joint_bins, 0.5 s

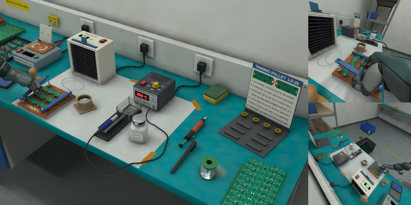R joints -53 67 61 6 43, 512 645 41, -16 46 -87, 94 34 0, 3, tips 20 33 107, 19 57 108, 7 45 62. Torso joints 574. Base. Camera 1810 244 917, -63 49 -60, 61 79 0

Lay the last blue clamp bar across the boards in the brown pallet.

129 128 129 123 134 0 127 128 127 128 128 128 128 128 128 128 128 128 128
